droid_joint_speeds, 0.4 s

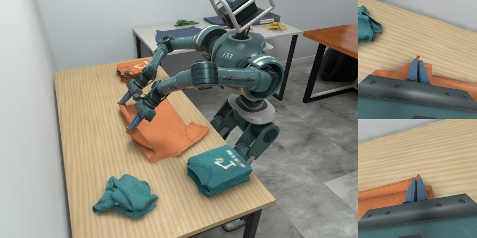R joints 61 60 -81 115 -155 59 70, 540 -259 837, 74 -1 -67, 1 -100 2, 4. L joints 110 13 -126 101 -123 60 107, 558 50 889, 67 5 -75, 7 -100 0, 4. Torso joints 333. Base. Camera 723 1043 1619, -30 -76 -57, -93 36 0

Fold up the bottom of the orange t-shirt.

[0.00, 0.00, 0.00, 0.00, 0.00, 0.00, 0.00, 0.95, -0.13, -0.01, 0.00, -0.39, 0.02, -0.28, -0.38, 1.00, 0.000, 0.000, 0.000, 0.000]
